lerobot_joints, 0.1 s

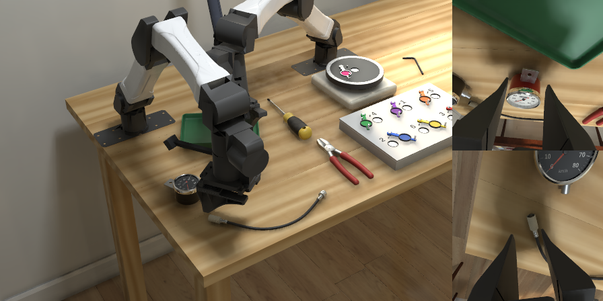R joints 1 39 67 74 90 -33, 462 -314 59, 1 1 -100, -56 83 0, 36. L joints 64 51 45 70 106 50, 295 -149 57, 34 -9 -94, 21 98 -2, 50. Camera 1326 -774 924, -69 40 -60, 52 85 -3
{"right_j1.pos": 1.3, "right_j2.pos": 38.6, "right_j3.pos": 66.9, "right_j4.pos": 74.1, "right_j5.pos": 89.5, "right_j6.pos": -33.1, "right_grip.pos": 48, "left_j1.pos": 63.9, "left_j2.pos": 50.9, "left_j3.pos": 45.5, "left_j4.pos": 69.8, "left_j5.pos": 105.6, "left_j6.pos": 50.4, "left_grip.pos": 67}

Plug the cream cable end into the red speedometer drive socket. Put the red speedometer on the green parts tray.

{"right_j1.pos": 1.3, "right_j2.pos": 38.6, "right_j3.pos": 66.9, "right_j4.pos": 74.1, "right_j5.pos": 89.5, "right_j6.pos": -33.1, "right_grip.pos": 48, "left_j1.pos": 63.9, "left_j2.pos": 51.7, "left_j3.pos": 45.0, "left_j4.pos": 70.5, "left_j5.pos": 105.6, "left_j6.pos": 50.8, "left_grip.pos": 67}
